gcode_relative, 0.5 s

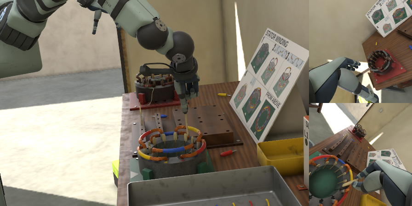R 414 -456 183, -1 1 -100, 57 82 1, 2, tips 12 27 105, 14 45 106, 5 37 61, -8 34 54. L 424 233 298, 1 0 -100, -100 0 -1, 81, tips 13 10 103, 18 -89 104, 3 -89 105, -11 -90 102. Base. Camera -48 -1507 574, 32 89 -31, 92 -37 -10

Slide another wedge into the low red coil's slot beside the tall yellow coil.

T1 G91 G1 X3.0 Y-7.8 Z-19.7 A-0.2 B0.0 C-0.3 S0.0
T2 G91 G1 X0.4 Y0.4 Z-0.2
